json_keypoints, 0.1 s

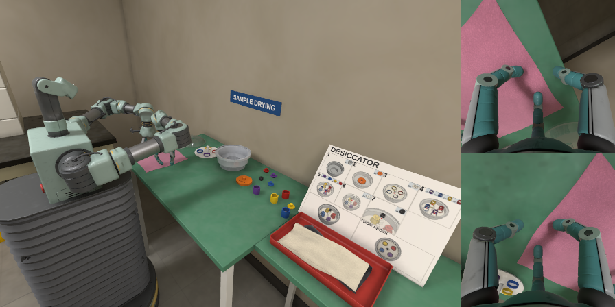R 458 22 26, 2 -14 -99, -2 99 -14, 55, tips 0 -36 147, 31 18 146, -31 18 146. L 451 262 26, 1 14 -99, -2 99 14, 56, tips 0 36 146, 31 -18 147, -31 -18 147. Base. Camera -6 -1020 616, 59 68 -44, 76 -65 3
{"right": {"points": [456.0, 39.0, 144.8, 458.8, -15.4, 31.4, 457.5, 59.2, 20.6], "thumb": [0.0, -35.8, 146.7], "index": [31.0, 17.8, 146.5], "middle": [-30.8, 17.8, 146.4]}, "left": {"points": [450.0, 245.6, 145.0, 450.4, 299.4, 31.3, 451.7, 224.5, 21.0], "thumb": [0.0, 35.5, 146.4], "index": [31.1, -18.1, 146.7], "middle": [-31.1, -18.0, 146.6]}, "base": [0.0, 0.0, 0.000]}

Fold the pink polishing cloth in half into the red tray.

{"right": {"points": [455.6, 38.4, 140.5, 458.5, -16.1, 27.1, 457.1, 58.6, 16.4], "thumb": [0.0, -35.4, 146.9], "index": [30.8, 18.3, 146.6], "middle": [-30.7, 17.6, 146.5]}, "left": {"points": [450.5, 244.9, 140.5, 451.0, 298.9, 26.8, 452.3, 223.5, 16.5], "index": [31.4, -18.3, 146.8], "middle": [-31.5, -18.2, 146.7]}, "base": [0.0, -0.1, 0.000]}
